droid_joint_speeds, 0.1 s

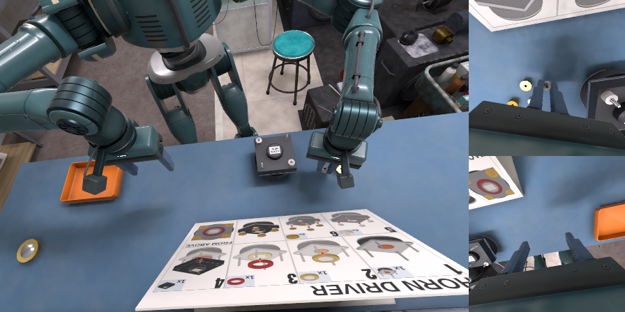R joints 103 47 -92 108 -79 95 -99, 428 -190 164, -1 0 -100, -34 -94 1, 72. L joints 79 30 -81 73 80 -90 -1, 560 184 35, 0 0 -100, -68 -74 0, 14. Torso joints 379. Base. Camera 705 -56 587, -45 8 -89, 41 90 -13

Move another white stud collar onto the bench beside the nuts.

[0.00, 0.00, 0.00, 0.00, 0.00, 0.00, 0.00, 0.35, -0.09, -0.02, -0.02, -0.07, -0.06, 0.10, -0.05, 0.92, 0.000, 0.000, 0.000, 0.00]
